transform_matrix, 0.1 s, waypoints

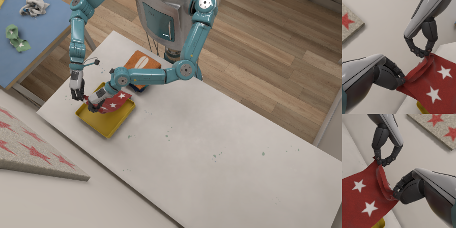R 706 -60 212, 37 13 -92, 80 45 39, 0, tips 17 43 122, 22 56 125, 4 53 124. L 706 53 226, 38 -10 -92, -85 35 -39, 0, tips 17 -43 123, 21 -56 125, 5 -54 124. Base. Camera 793 607 1196, -26 -24 -94, -58 81 -5
right matrix: -0.464 0.804 0.373 0.706 0.884 0.450 0.129 -0.060 -0.064 0.389 -0.919 0.212; gripper: 0.000; thumb: 0.017 0.043 0.122; index: 0.022 0.056 0.125; middle: 0.004 0.053 0.124
left matrix: -0.361 -0.850 0.383 0.706 -0.931 0.349 -0.104 0.053 -0.045 -0.394 -0.918 0.226; gripper: 0.000; thumb: 0.017 -0.043 0.123; index: 0.021 -0.056 0.125; middle: 0.005 -0.054 0.124
base: 0.000 0.000 0.000

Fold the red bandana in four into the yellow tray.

right matrix: -0.469 0.822 0.323 0.729 0.882 0.458 0.116 -0.060 -0.053 0.339 -0.939 0.187; thumb: 0.018 0.057 0.116; index: 0.020 0.043 0.119; middle: 0.004 0.050 0.122
left matrix: -0.354 -0.876 0.328 0.729 -0.934 0.345 -0.089 0.053 -0.035 -0.338 -0.940 0.200; thumb: 0.018 -0.058 0.116; index: 0.020 -0.043 0.120; middle: 0.005 -0.050 0.122
base: 0.000 -0.001 -0.001
